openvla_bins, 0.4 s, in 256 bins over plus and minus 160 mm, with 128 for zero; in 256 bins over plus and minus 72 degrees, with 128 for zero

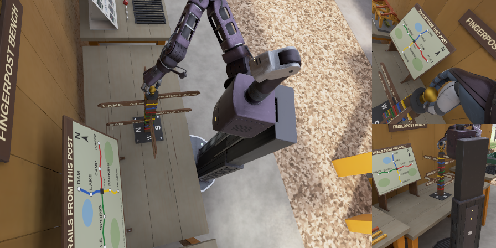R -145 -151 890, -20 36 91, -82 45 -36, 31, tips 13 17 104, 20 61 106, 6 61 105, -8 34 55, -18 33 50. Base. Camera 1303, 20 -36 -91

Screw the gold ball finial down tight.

128 128 128 116 151 185 33 131 156 114 126 112 122 127 113 121 128 128 127 129 128 126 128 128 128
